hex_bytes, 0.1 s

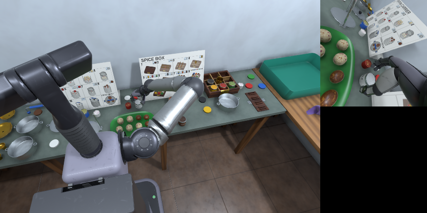R -158 816 689, 0 100 0, -88 0 47, 55, tips 12 6 104, 20 73 105, 5 73 106, -8 34 55. Base. Camera 916, -2 78 62, 100 2 0

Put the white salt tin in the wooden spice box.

7A284B82680080080052C800800800800800800800800800800800800800800800
